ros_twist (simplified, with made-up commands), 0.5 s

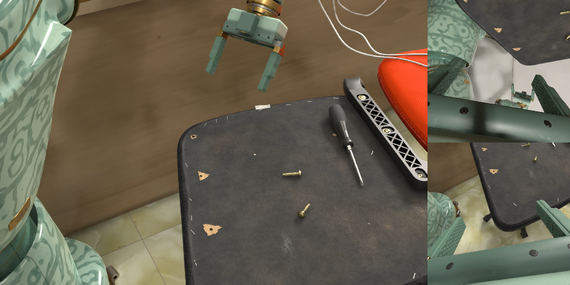R 472 -95 667, -5 82 -57, 94 23 24, 110. L 415 386 712, -16 -69 -70, 94 -32 10, 110. Camera 606 -403 1300, -21 70 -69, 96 29 1

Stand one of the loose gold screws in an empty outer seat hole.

right_twist: {linear: {x: 0.000, y: 0.000, z: 0.000}, angular: {x: 0.00, y: 0.00, z: 0.00}}
right_gripper: {position: 0.110}
left_twist: {linear: {x: 0.033, y: -0.014, z: -0.022}, angular: {x: 0.02, y: 0.01, z: -0.05}}
left_gripper: {position: 0.070}
